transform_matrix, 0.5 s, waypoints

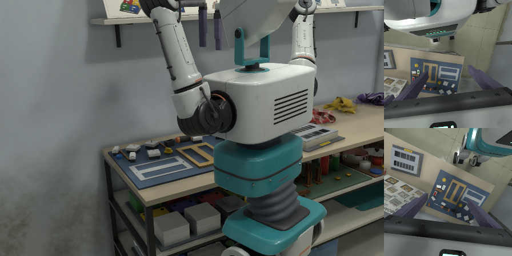R 395 -282 483, 0 0 -100, 0 100 0, 128. L 302 38 518, 0 0 -100, 0 100 0, 128. Base. Camera -601 880 634, 69 -65 -31, -69 -72 -4
right matrix: -1.000 0.002 -0.002 0.395 0.002 1.000 0.001 -0.282 0.002 0.001 -1.000 0.483; gripper: 0.128
left matrix: -1.000 0.000 0.002 0.302 0.000 1.000 -0.001 0.038 -0.002 -0.001 -1.000 0.518; gripper: 0.128
base: 0.000 0.000 0.000

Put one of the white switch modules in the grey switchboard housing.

right matrix: -1.000 0.002 -0.001 0.396 0.002 1.000 0.002 -0.283 0.001 0.002 -1.000 0.483
base: 0.000 0.000 0.205
